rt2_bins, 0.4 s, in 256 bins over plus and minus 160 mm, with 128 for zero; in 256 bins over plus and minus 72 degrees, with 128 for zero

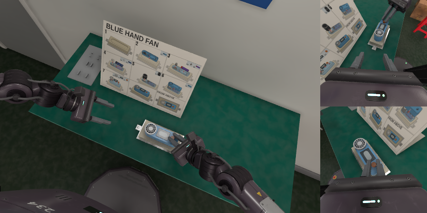R 404 -119 88, 36 62 -69, 86 -50 0, 15. L 381 142 138, 23 -73 -64, -95 -30 0, 57. Base. Camera 227 -87 776, 38 9 -92, 38 -92 6

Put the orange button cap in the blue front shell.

0 128 128 127 128 128 128 232 128 128 128 128 128 128 124 128 128 128
